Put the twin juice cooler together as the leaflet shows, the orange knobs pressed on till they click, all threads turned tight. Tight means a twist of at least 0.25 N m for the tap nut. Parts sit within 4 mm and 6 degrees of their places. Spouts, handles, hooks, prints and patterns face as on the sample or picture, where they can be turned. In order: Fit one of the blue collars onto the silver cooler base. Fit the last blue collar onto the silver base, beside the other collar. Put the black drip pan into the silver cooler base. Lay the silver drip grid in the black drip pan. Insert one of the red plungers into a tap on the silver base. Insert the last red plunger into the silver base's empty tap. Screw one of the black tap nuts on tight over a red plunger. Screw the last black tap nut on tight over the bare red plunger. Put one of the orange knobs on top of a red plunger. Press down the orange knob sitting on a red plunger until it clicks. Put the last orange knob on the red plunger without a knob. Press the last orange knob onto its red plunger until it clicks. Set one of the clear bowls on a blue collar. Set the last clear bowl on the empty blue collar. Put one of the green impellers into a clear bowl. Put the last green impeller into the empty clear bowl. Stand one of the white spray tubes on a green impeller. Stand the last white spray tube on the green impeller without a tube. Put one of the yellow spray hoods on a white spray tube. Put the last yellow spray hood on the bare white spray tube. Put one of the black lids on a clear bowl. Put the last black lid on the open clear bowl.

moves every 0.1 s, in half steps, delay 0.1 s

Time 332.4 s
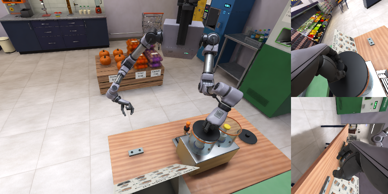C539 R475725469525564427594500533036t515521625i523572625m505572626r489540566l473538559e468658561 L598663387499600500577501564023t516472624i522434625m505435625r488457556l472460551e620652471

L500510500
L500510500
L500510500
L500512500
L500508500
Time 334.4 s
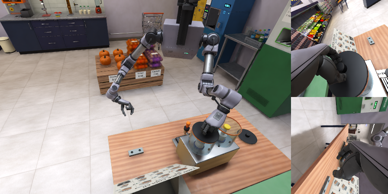C539 R475725469525564427594500533036t515521625i523572625m505572626r489540566l473538559e468658561 L598666387499600500577501564040t515481624i523425625m505426625r489460561l473461555e620653472

L535438509500490500500t500506500r500500503
L566446518500480500500l500501502
L600464528502470501500
L618478531503462500500
L627492533501458498500
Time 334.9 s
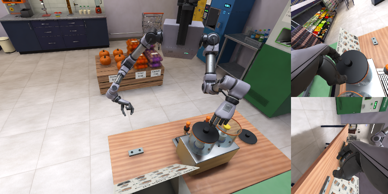C539 R475725469525564427594500533036t515521625i523572625m505572626r489540566l473538559e468658561 L610654390499600500568501573051t515486624i523421625m505420625r489460566l473463559e629653471

L626502532500456500500
L627514533500454500500
L626522535501452498500
L619534534500452500500
L614546533500450500500
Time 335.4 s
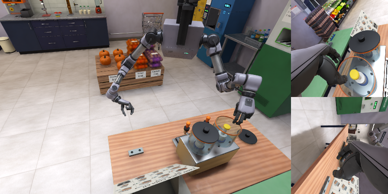C539 R475725469525564427594500533036t515521625i523572625m505572626r489540566l473538559e468658561 L643655399500600500533500594051t515486624i523420625m505420625r489460566l473463560e663656485

L613558534500450500500
L607564532500450500500
L603574534500450500500
L600580537500452500500
L592582537500456500500
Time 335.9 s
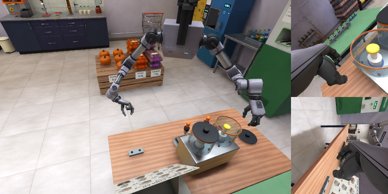C539 R475725469525564427594500533036t515521625i523572625m505572626r489540566l473538559e468658561 L672670408500600500489500599051t515486624i523420625m505420625r489460566l473463560e691647508

L592588540501456498500
L584590541500460500500
L582590542500462500500
L583594545500462500500
L581594547501462498500
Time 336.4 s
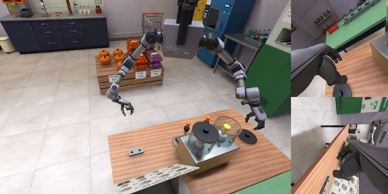C539 R475725469525564427594500533036t515521625i523572625m505572626r489540566l473538559e468658561 L696693419499600500453500588051t515486624i523420625m505420625r489460566l473463560e699642522

L580594548500464497500
L579594550498466499500
L577590551500468500500
L576592553501468498500
L570592550501472498500
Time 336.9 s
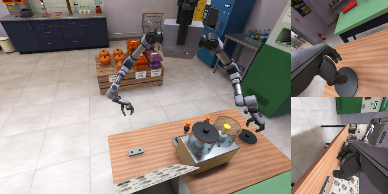C539 R475725469525564427594500533036t515521625i523572625m505572626r489540566l473538559e468658561 L717717431499600500428499569051t515486624i523420625m505420625r489460566l473463560e695648529

L560588544498476499500
L539570526498484499500
L518554510
L503528500
hold
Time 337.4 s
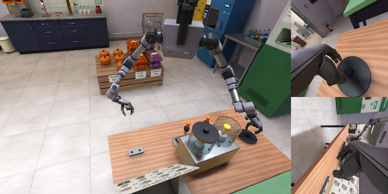C539 R475725469525564427594501533036t515521625i523572625m505572626r489540566l473538559e468658561 L730737441499600500417499555051t515486624i523420625m505420625r489460566l473463560e686656526

L500500500
L498500499
L498504499t500497500i500502500m500502500
L497516497t500494500i500505500m500505500
L498528496
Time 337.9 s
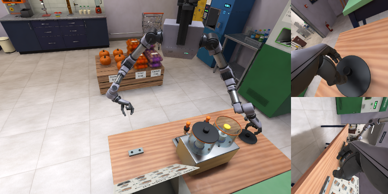C539 R475725469525564427594500533036t515521625i523572625m505572626r489540566l473538559e468658561 L730739441500600500417500555051t515486624i523421625m505420625r489460566l473463560e684657525

L500536497t500496500i500505500m500505500
L500538497t500497500i499505500m500505500
L500532500t500497500i499505500m500505500
L500524500t500497500i499505500m500505500
L500516500t500497500i499506500m500505500
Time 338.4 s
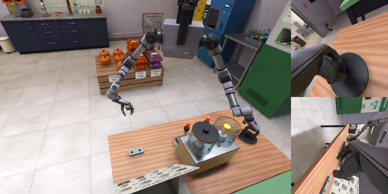C539 R475725469525564427594501533036t515521625i523572625m505572626r489540566l473538559e468658561 L729747440500600500417500555036t515479624i523429626m505428625r489460566l473463560e678661519

L498508499t500497500i499506500m500505500
L500504500t500497500i499506500m500505500
Lt500496500m500505500
L500502500t499500500i500502499m500501500
Lt501484496i499508497m500506497r500500499l500500499
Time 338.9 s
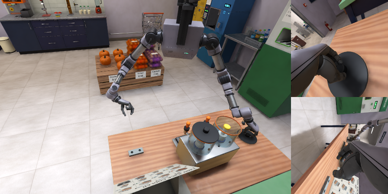C539 R475725469525564427594500533036t515521625i523572625m505572626r489540566l473538559e468658561 L729750440500600500417500555027t515477624i522436626m505435626r489460566l473463560e677662518

Lt503468489i499516494m500513494r500500497l500500497
L499502502t505457482i498521492m500519491
Lt505459482r500500497
Lt505459482i498522492m500520491r500500497l500500498
L500498500l500500498
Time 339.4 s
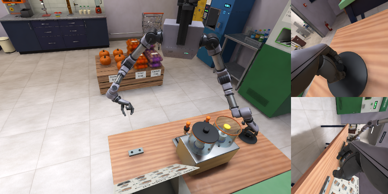C539 R475725469525564427594500533036t515521625i523572625m505572626r489540566l473538559e468658561 L729750440500600500417500555023t515474624i522437625m505435625r489460563l473463557e676662518

L500476500i498522491r500500497l500500498
L497452497r500499497l500500498
L482428484500506500500
L464418471500510500500t507459481m500521490r500499497l500499498
L446408458500514500500
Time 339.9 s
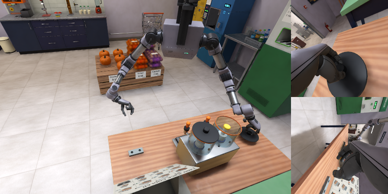C539 R475725469525564427594500533036t515521625i523572625m505572626r489540566l473538559e468658561 L727739438500600500418500557023t514474624i522437625m505435625r488459558l473463554e682659523

L437400453500516500500
L437396451500516500500r500499499l500499499
L440394450502516501500
L443390450502518501500
L444386449502518501500l500499499
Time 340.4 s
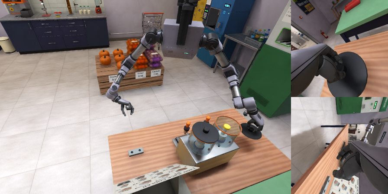C539 R475725469525564427594500533036t515521625i523572625m505572626r489540566l473538559e468658561 L711713426500600500426500568023t515474624i522437625m505435625r488458556l473461552e690652525

L447386451500518500500
L447386451499520502500
L449388455500520503500
L446388458502522501500
L438388459500524500500
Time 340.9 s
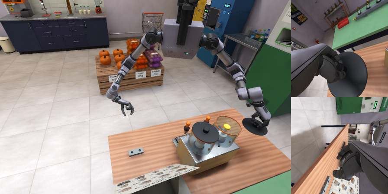C539 R475725469525564427594500533036t515521625i523572625m505572626r489540566l473538559e468658561 L697684414500600500439500579023t515474624i522437625m505435625r488457556l472460551e696645517

L431396461500526500500
L417408465500530500500
L404420467500534500500
L389436472500538500500
L384456479502538501500
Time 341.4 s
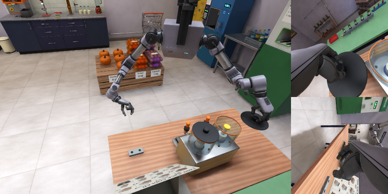C539 R475725469525564427594501533036t515521625i523572625m505572626r489540566l473538559e468658561 L676659405500600500463500593023t515474624i522437625m505435625r488457556l472460551e686649501

L377476483502538501500
L376492488500538500500
L380506492500534500500
L395516493500530500500
L433528495500520500500
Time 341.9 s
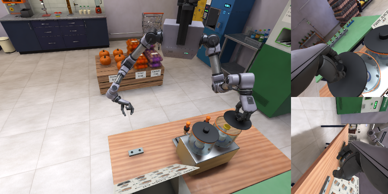C539 R475725469525564427594501533036t515521625i523572625m505572626r489540566l473538559e468658561 L644656401500600500495500600023t515474624i522437625m505435625r488457556l472460551e653661486

L470536498
L494526500
hold
L500500500
hold
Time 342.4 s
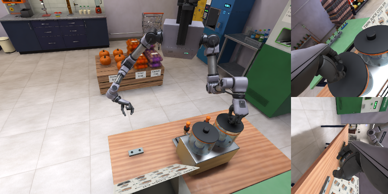C539 R475725469525564427594500533036t515521625i523572625m505572626r489540566l473538559e468658561 L638661401500600500501500600023t515474624i522437625m505435625r488457556l472460551e643664488

hold
L498504499
L497506497
L498510499
L500510500
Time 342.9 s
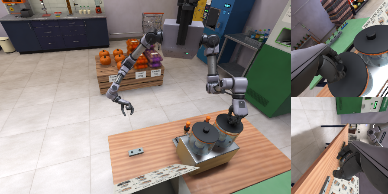C539 R475725469525564427594500533036t515521625i523572625m505572626r489540566l473538559e468658561 L638662401500600500501500600023t515474624i522437625m505435625r488457556l472460551e643664488

L500510500
L500510500
L500510500
L501510498
L500510500
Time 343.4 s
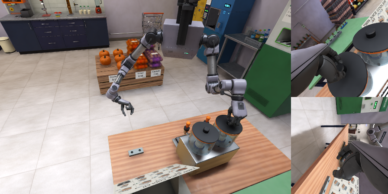C539 R475725469525564427594500533036t515521625i523572625m505572626r489540566l473538559e468658561 L638665401500600500501500600023t515474624i522437625m505435625r488457556l472460551e643665490

L500510500
L500506500
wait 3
Lt504478494i499511497m500511496
Lt500501500i500501500m500501500
Li500499500m500499500
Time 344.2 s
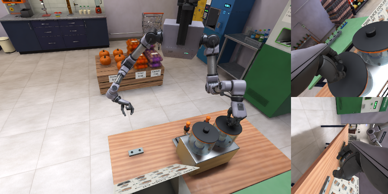C539 R475725469525564427594500533036t515521625i523572625m505572626r489540566l473538559e468658561 L638666401500600500501500600024t515475624i522437626m505435625r488457556l472460551e643665490

hold
L500502503t500499500i500499500m500499500
Lt500500499i500499500m500499500
L500502500t500503500i501495500m500495500
Lt500506500i501490500m500491500r500502505l500501504
Lt500504501r500501505l501502505
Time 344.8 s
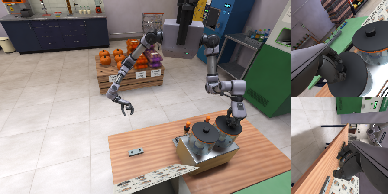C539 R475725469525564427594500533036t515521625i523572625m505572626r489540566l473538559e468658561 L638667401500600500501500600032t515479624i522433626m505431625r488457556l472460551e643666490

L500498500t500499500i500497500m500499500r500500506l501502507
L500478500t501500500i500498500m500499500r500501506
L500452500t500503500i500496500m500496500l500500503
L523442501499496502500t500508500i501492500m500491500
L554452505502488501500t500511500i501490500m500489500l500500501
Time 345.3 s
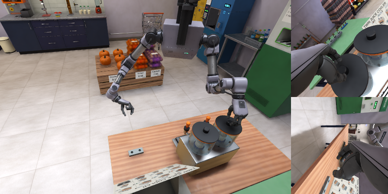C539 R475725469525564427594500533036t515521625i523572625m505572626r489540566l473538559e468658561 L638660401500600500501500600044t515482624i523424626m505424625r489460565l473462559e643664488

L591472508502478501500t500512500i501489500m500489500r500500501
L617488509500472500500i501492500m500492500
L628498511500468500500
L627498512500468500500
L606498509500474500500
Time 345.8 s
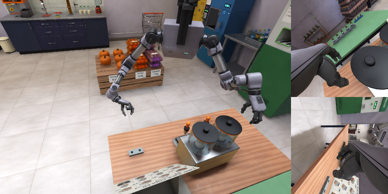C539 R475725469525564427594500533036t515521625i523572625m505572626r489540566l473538559e468658561 L664655403499600500478500598069t515495624i524411626m505411625r489460566l473462559e671655491

L576500507500482500500
L540500503500490500500
hold
L503500500
hold
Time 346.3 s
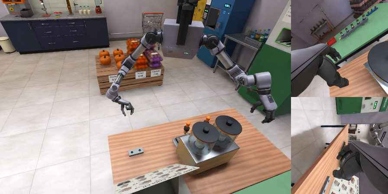C539 R475725469525564427594500533036t515521625i523572625m505572626r489540566l473538559e468658561 L678655404499600500467500594070t515496624i524411626m505411625r489460566l473462559e689644499

hold
hold
hold
hold
hold
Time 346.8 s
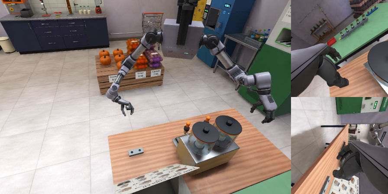C539 R475725469525564427594500533036t515521625i523572625m505572626r489540566l473538559e468658561 L678655404499600500467500594070t515496624i524411626m505411625r489460566l473462559e689644499

hold
hold
hold
hold
hold
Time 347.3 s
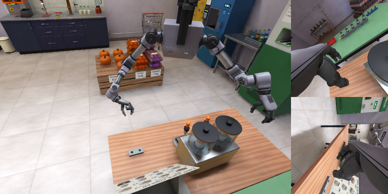C539 R475725469525564427594500533036t515521625i523572625m505572626r489540566l473538559e468658561 L678655404500600500467500594070t515496624i524411626m505411625r489460566l473462559e689644499

done
